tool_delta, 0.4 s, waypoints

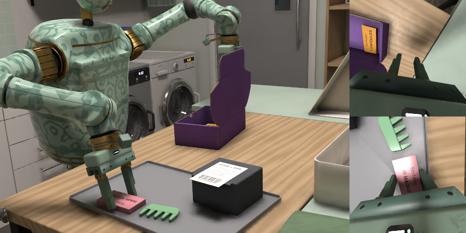R -148 437 916, 20 97 -16, -59 -1 -81, 61. L 186 299 1581, 0 100 -1, 47 1 88, 34. Base. Camera 459, -2 26 96, 100 6 0

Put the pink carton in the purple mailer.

R500500500500500500493 L500500500 B500500500
